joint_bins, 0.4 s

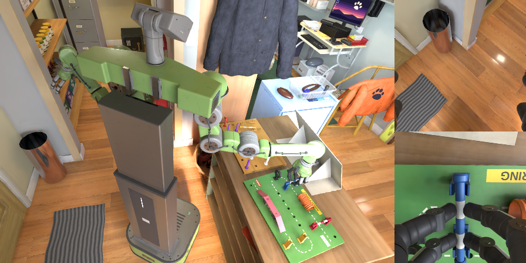R joints 69 10 61 26 139 121 -156, 263 -668 77, -1 1 -100, -69 -72 0, 5, tips 18 -10 146, 18 11 146, -18 10 146, -18 -11 146. L joints 84 -14 85 68 129 139 -146, 139 677 315, 8 49 -87, 99 -17 0, 126, tips 18 74 147, 18 -74 147, -18 -74 147, -18 74 147. Torso joints 749. Base. Camera -605 -420 1093, 67 25 -70, 41 -91 6

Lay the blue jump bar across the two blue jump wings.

128 128 124 129 130 124 131 0 128 128 128 128 128 128 128 128 128 128 128 128 128 128 128 128 128 128 128 255 128 128 128 128 128 128 128 128 128 128 128 128 128 128 128 128
